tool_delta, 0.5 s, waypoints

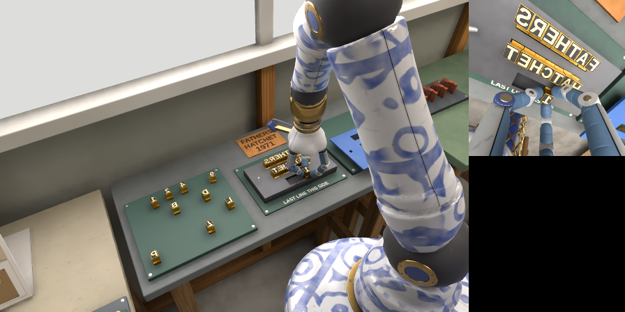R 142 632 592, 7 100 4, 88 -8 46, 18, tips 0 -15 146, 15 8 146, -17 9 147. Base. Camera 665, -4 69 72, 100 6 0

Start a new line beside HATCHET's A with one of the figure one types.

R501500496500500500508t500498499i506503501m499501500 B500500500
